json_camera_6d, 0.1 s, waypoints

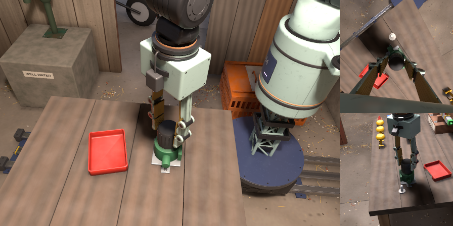R -3 41 673, -6 69 73, 69 55 -47, 66. Camera 620, 5 -69 -73
{"arm": {"position": [-0.003, 0.041, 0.673], "rotation": [0.719, -0.477, 0.506, 0.693, 0.549, -0.467], "gripper": 0.066}}

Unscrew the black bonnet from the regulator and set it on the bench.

{"arm": {"position": [-0.003, 0.041, 0.673], "rotation": [0.925, -0.245, 0.291, 0.378, 0.684, -0.624], "gripper": 0.066}}
